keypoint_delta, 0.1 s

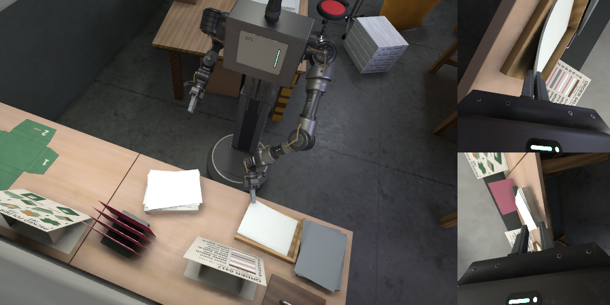R -119 1176 985, -30 50 -81, 18 87 47, 22. L 238 1330 514, 11 48 -87, 15 -87 -46, 4. Base. Camera 1386, 7 85 52, 100 -8 0

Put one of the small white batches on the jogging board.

R500500500 L500514499502500501504492496 B500500500
